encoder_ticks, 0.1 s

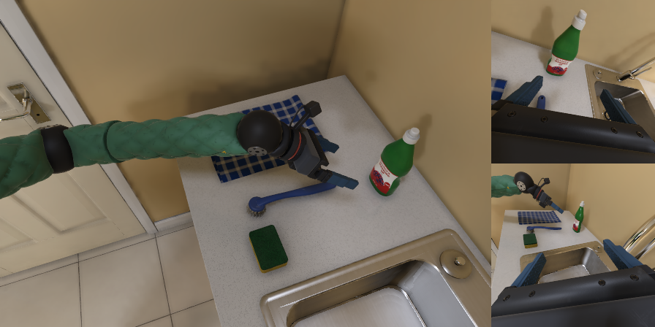R joints 25 23 -16 114 69 -62 129, 792 -84 251, 47 83 -28, 85 -35 39, 110. L joints 32 45 -29 101 -136 48 29, 923 336 164, 81 -30 -50, -19 -95 26, 110. Torso joints 826. Camera 607 24 758, 17 54 -83, 95 -32 -2
2335,2306,1870,3343,2835,1343,3511,110,2415,2556,1723,3201,498,2595,2377,110,826

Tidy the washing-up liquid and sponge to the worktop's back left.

2335,2306,1870,3343,2835,1343,3512,110,2461,2561,1666,3176,461,2600,2399,110,826
